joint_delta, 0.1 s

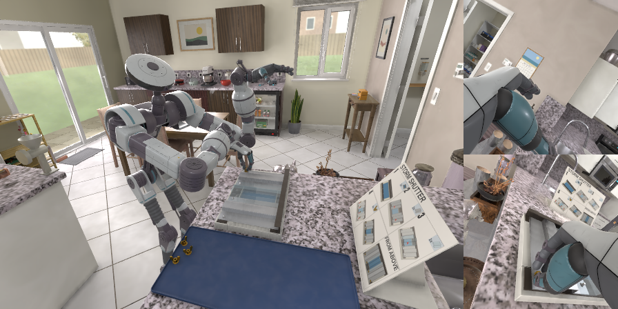R joints 98 4 -91 118 32 -112 106, 529 222 66, 15 0 -99, 99 -5 15, 6, tips 20 44 154, 33 69 154, 10 72 156. L joints 72 33 8 135 17 -95 83, 654 373 564, 91 -35 -24, -42 -85 -33, 119, tips 21 14 152, 30 -130 154, 6 -130 154. Torso joints 480. Base. Camera 1141 -798 731, -52 74 -44, 83 56 -5

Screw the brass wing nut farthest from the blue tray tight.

R569448450446617453671494t501502500i500500500m500497499 L498500501500501502500500 B500500500
